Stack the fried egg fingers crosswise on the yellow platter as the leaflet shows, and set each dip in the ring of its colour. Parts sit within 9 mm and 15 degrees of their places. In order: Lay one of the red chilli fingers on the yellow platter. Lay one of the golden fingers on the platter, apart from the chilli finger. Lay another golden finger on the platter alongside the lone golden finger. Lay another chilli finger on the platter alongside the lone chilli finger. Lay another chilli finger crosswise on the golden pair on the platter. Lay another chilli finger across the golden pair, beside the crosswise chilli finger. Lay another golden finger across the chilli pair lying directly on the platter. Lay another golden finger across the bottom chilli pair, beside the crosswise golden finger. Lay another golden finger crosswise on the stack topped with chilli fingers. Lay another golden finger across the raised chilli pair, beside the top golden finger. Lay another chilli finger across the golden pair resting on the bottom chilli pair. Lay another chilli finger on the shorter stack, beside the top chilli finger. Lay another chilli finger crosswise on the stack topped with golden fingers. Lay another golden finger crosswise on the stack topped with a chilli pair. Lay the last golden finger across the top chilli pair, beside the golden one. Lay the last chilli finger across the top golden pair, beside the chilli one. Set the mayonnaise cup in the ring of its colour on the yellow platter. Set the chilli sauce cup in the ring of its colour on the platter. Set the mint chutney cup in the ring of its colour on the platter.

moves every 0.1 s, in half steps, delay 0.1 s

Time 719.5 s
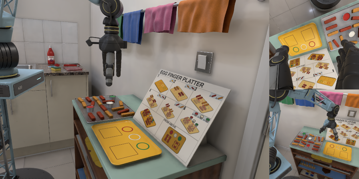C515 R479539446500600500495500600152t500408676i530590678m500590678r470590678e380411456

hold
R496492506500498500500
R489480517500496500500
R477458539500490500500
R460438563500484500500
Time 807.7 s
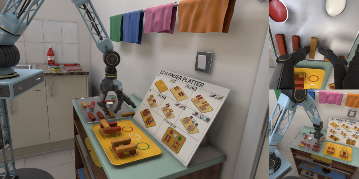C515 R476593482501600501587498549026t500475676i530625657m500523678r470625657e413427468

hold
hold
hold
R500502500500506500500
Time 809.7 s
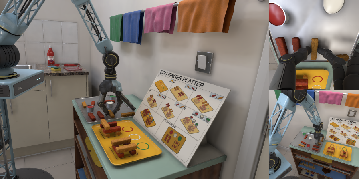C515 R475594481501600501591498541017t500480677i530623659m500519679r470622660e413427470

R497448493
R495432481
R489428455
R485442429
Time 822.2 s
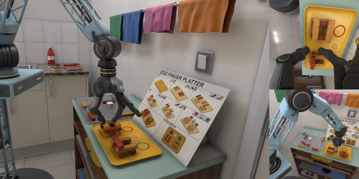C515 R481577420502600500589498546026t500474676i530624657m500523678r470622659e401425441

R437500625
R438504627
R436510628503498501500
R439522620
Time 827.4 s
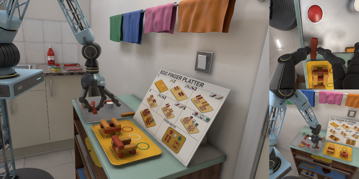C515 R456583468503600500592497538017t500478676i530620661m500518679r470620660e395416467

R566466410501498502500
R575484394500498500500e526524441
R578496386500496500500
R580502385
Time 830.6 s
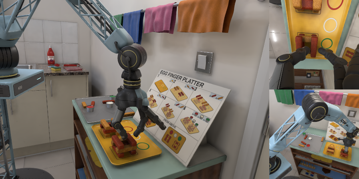C515 R503582404502600501589498546025t500475676i530625657m500523678r470624657e416441431

R488456541500486500500
R481472567500478500500
R475490596500468500500
R469496615500462500500
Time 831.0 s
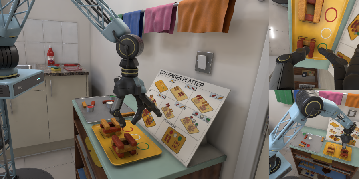C515 R501575414502600501583498556026t500474676i530625657m500524678r470624657e411435435

R465500627500458500500
R464500628499456503500
R464500630501456502500
R465500627501456502500
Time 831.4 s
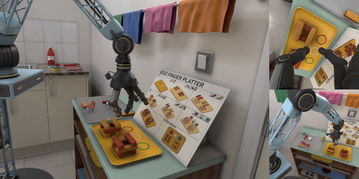C515 R493574439501600501562499578026t500474676i530625657m500524678r470624657e407428444

R465500627500456500500
R466500629500456500500
R464500630503458501500
R464500628503458501500
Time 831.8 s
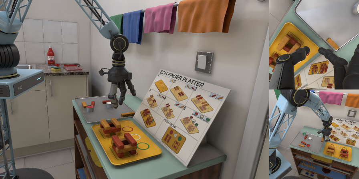C515 R486574465501600501535499594026t500474676i530625657m500524678r470624657e404423453

R465500627501456502500e499492530
R465500627500456500500
R465500627500456500500
R464504628503456501500
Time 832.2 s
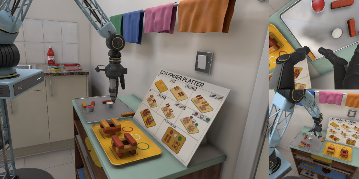C515 R478574491501600501505499600026t500474676i530625657m500524678r470624657e403421460

R466516629503458501500
R467532624501458502500
R469548615500460500500
R472554601502466499500
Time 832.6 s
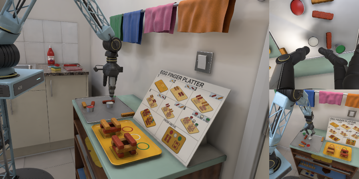C515 R471579517499600501475499597026t500474676i530625657m500524678r470624657e407423469

R481546572502476499500
R487530544502486499500
R495512519502494499500
hold
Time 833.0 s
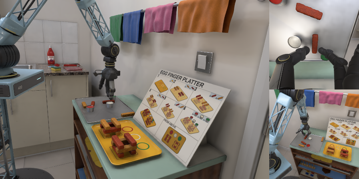C515 R467587530500600501460499592026t500474676i530625657m500524678r470624657e415428477

hold
R500500500500500500500
hold
hold
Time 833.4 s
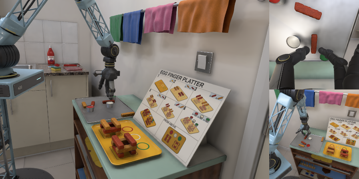C515 R467587530500600502460498591026t500474676i530625657m500524678r470624657e415428477

R500510500
R500524500
R500536500
R501536497t500501500m500498500
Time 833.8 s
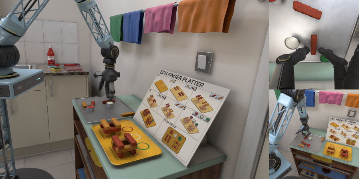C515 R467589531500600502460498592026t500474676i530625657m500524678r470624657e417429478

R499526498t500504500m500495500
R500514500m500495500
R500506500t500504500m500495500
Rt500504500m500495500
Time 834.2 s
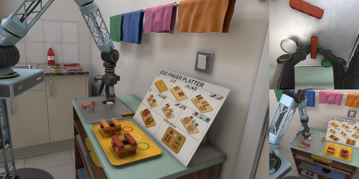C515 R467595530499600502460498591020t500477676i530625657m500520678r470624657e420432479

Rt500504500m500494500
Rt500505500m500494499
Rt500505500m500496499
Rt500502499m500495498
Ri500498501r500498502
R500498500i500498502r500497502
R500492500
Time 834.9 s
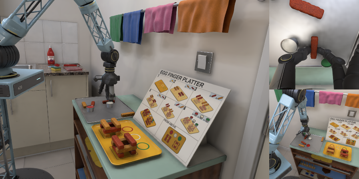C515 R467595530500600502460498591017t500478676i530624658m500518679r470624657e420432480

R500482500i500498502
R499470498i500499501r500499501
R501446491
R502426478
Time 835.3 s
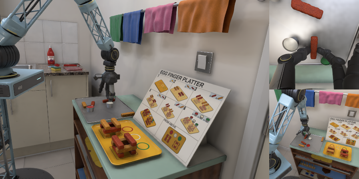C515 R467592530500600502460498592017t500478676i530622659m500518679r470621660e418430478

R507418452
R510424427501498502500
R517446401
R519468383
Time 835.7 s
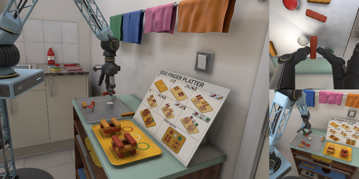C515 R469576522500600502459498591017t500478676i530623659m500518679r470620661e407423470

R522488374
R519498372498498501500
R520502374
R522500374
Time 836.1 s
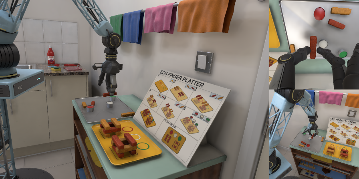C515 R473572500499600502459497591017t500478676i530623659m500518679r470620661e401421458

R522500374
R519500372500498500500e486512437
R520500374e488514436
R522500374e490516440
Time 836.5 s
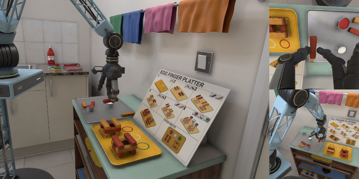C515 R478572472499600502457497590017t500478676i530623659m500518679r470620661e398422446

R520500374
R521500376
R518502386497498499500
R516508402
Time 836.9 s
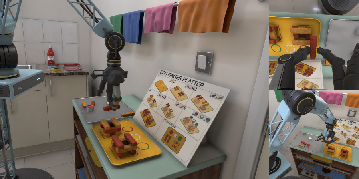C515 R482572446499600503457497590017t500478676i530623659m500518679r470620661e397426433

R510514432
R507516457
R504512481
hold
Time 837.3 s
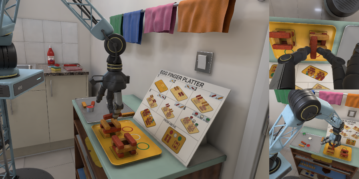C515 R485575430499600502456498590017t500478676i530623659m500518679r470620661e397430426

hold
hold
hold
R503510501498500505500
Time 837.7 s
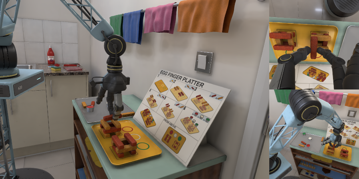C515 R485575430499600502456498590017t500478676i530623659m500518679r470620661e397430426

R503520501497502508500
R503528503
R501526502499500503500
R498518501t500501500m500498499r500501499
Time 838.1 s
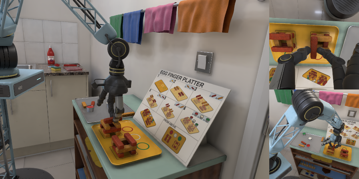C515 R485579430496600500457498590017t500478676i530623659m500518679r470620661e401432426

R500510500t500499500i500501499m500502500r500503497
Rt500497500i500502498m500505500r500504496
Rm500505499r500504497
Ri500503497
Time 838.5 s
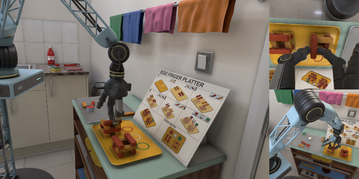C515 R485581430495600500456498590020t500477676i530622659m500520679r470622659e403434426

Rm500501500
R500498500
R500488500
R500476500t500498500m500501500
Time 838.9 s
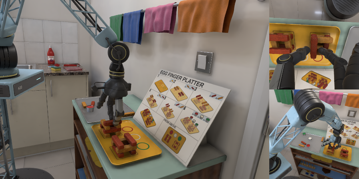C515 R485581430495600500456498590025t500475676i530622659m500523678r470625657e403434426

R495464504t500495500m500505500
R487460511t500492500m500508500
R471472526t500489500m500511500
R453486544500502500500t500488500m500512500
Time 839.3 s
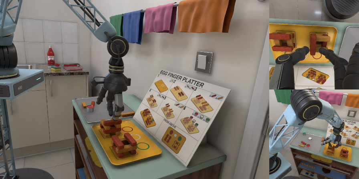C515 R484575431496600500456498590032t500471676i530622659m500527678r470625657e399430428

R433498565t500488500m500512500
R421500580t500488500m500512500
R417500590501502497500t500488500m500512500
R419500596t500487500m500512500
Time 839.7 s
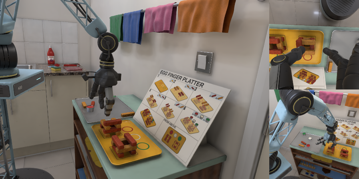C515 R472573443496600500457498590059t500458676i530622659m500540678r470625657e392423435

R421498601
R426498604
R431500604502502499500
R434500607
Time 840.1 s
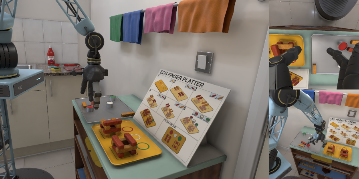C515 R455573463498600500458499591081t500447676i530622659m500552678r470625657e384415448

R438502612
R443506612
R451522611502500499500e515500527
R455534610502502499500e541516501
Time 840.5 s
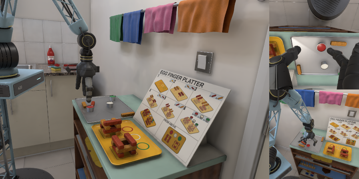C515 R442574485499600500459499591083t500446676i530622659m500552678r470625657e380410460

R462550602e569530490
R470556593e582538496
R481548572504500499500e566530515
R488532546e540516525
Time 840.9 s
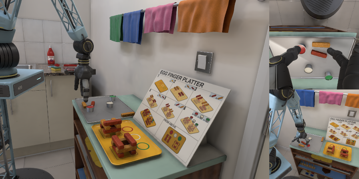C515 R434583505499600500460500592083t500446676i530622659m500552678r470625657e392415461

R493514522
hold
hold
hold
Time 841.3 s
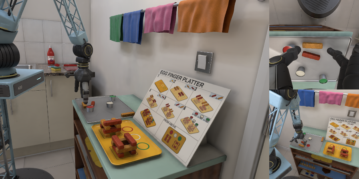C515 R432587512500600501460499592083t500446676i530622659m500552678r470625657e397417465

R501508497
R501518497
R501526497
R501526497
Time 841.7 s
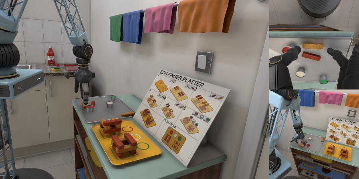C515 R432589511500600501460499592083t500446676i530622659m500552678r470625657e399418465

R500520500
R500510500
R499504503
R497500508
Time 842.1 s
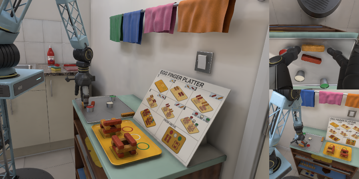C515 R433593511500600501460499592083t500446676i530622659m500552678r470625657e403420467

R495500510
R497500508
R500500500
R503500492
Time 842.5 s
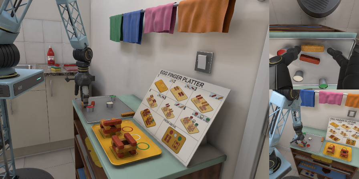C515 R432593513500600501460499592083t500446676i530622659m500552678r470625657e403420469

R503500492
hold
hold
hold
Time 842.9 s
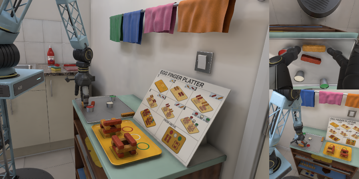C515 R432593512500600501460499592083t500446676i530622659m500552678r470625657e403420468

R499502498
R499504498
R500508500
R500510500t500501500i500503498m500498500
R500510500t500505500m500495500
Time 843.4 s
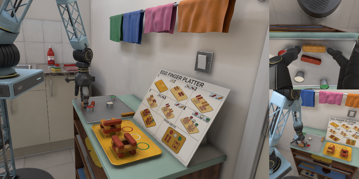C515 R432594512500600501460499592083t500446676i530622659m500552678r470625657e404421468

hold
Rm500495500
Rt500505500m500495500
hold
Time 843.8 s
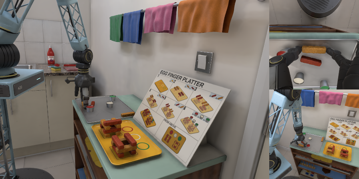C515 R432595512500600501460499592076t500449676i530624657m500549678r470625657e405421469

Rt500505500m500495500
hold
Rt500505499
Rm500495499
R500498500
R500492500t500501500i500499501m500498500r500499501
R500482500i500498502m500498500r500498501
R499470498500502500500i500497503r500498502
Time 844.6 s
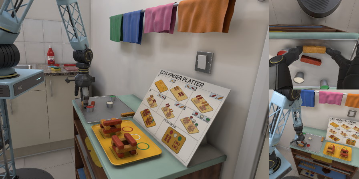C515 R432594512500600501460499592073t500452676i530624657m500548678r470625657e404421468

R503448492500504500500e446470487
R511426479500508500500i500497502r500498502e416456494
R526416456500518500500i500499501r500499501e402454501
R539424434501528502500i500499501e412462500
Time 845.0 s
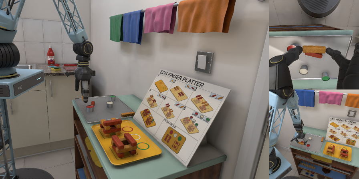C515 R434582509500600501464499593074t500451676i530621660m500548679r470622659e393415466

R555446408501538502500
R565468391500544500500i500499500
R568488382500548500500i500501499
R568496382498550501500i500500499
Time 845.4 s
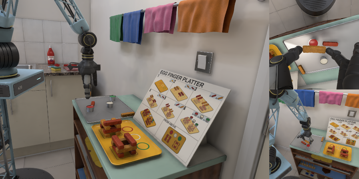C515 R445572490500600502491498600074t500451676i530620661m500548679r470623659e380410464

R568500382498550501500
R569500383498548501500i500499501
R568502382499548498500
R568502382497548499500
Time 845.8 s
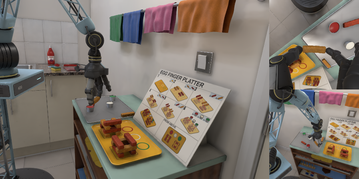C515 R459572466500600502525498597074t500451676i530621660m500548679r470623659e385413455

R568500382497548499500
R569500383497548499500
R570500383499548498500
R569500383499548498500
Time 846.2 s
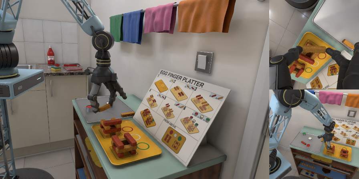C515 R473572442500600502556499583074t500451676i530620661m500548679r470623659e392418447

R569500383498548501500
R567500386497548499500
R563504396497544499500
R553508409499536498500e535540463
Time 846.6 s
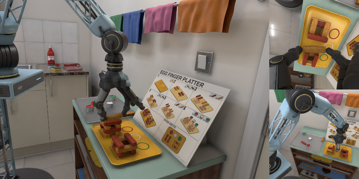C515 R486572421500600501578499562074t500451676i530620661m500548679r470623659e400426439

R538514436499526498500e527534470
R525516458497516499500e521524481
R511512483497508499500
hold
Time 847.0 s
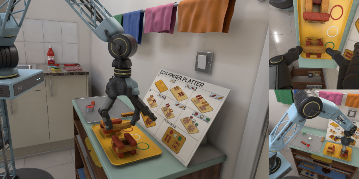C515 R495575406501600501590499544074t500451676i530620661m500548679r470623659e407433432

hold
hold
hold
hold
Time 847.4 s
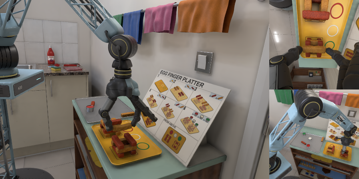C515 R495575406501600500590499544074t500451676i530620661m500548679r470623659e407434432

R500510500
R500520500
R500528500
R500526500
R501518502t500500499i500501499m500499500
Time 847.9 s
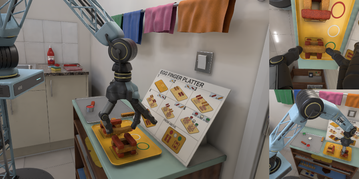C515 R495579406501600500590499544074t500451676i530620661m500548679r470623659e409435432

R501510502t500497500i500503497m500502500r500501499
Rt500495500i500505496m500504500r500502498
Rt500495500
Rr500503497
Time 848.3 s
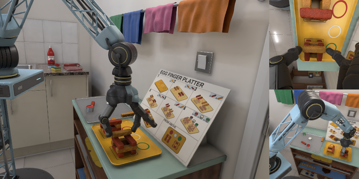C515 R495582407501600500590499544077t500449676i530622659m500549679r470622659e410436431

Rt500498500
R500498500
R500488500
R498476501r500504496
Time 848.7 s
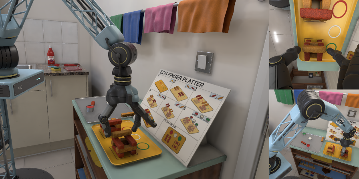C515 R495581407501600500590499544082t500446676i530625657m500551679r470622659e410436431

R498464505
R496460512
R491470533497500499500
R484486560492498497500
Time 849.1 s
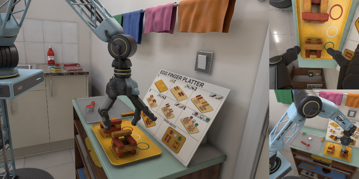C515 R494574408502600500590499544083t500446676i530625657m500551679r470622659e407433433

R476496593490498495500
R470500617487498494500
R464500628487498494500
R463500632487498494500
